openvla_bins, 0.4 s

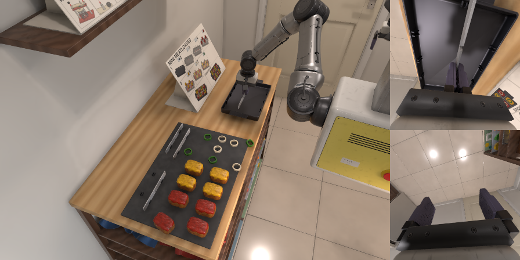R 834 -360 1262, 5 70 71, -88 -31 36, 94. L 254 -196 1446, 5 70 71, -92 -25 31, 3. Base. Camera 992, -5 -70 -72

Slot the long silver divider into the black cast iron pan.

128 128 128 128 128 128 255 135 134 143 128 128 128 1 128 128 128
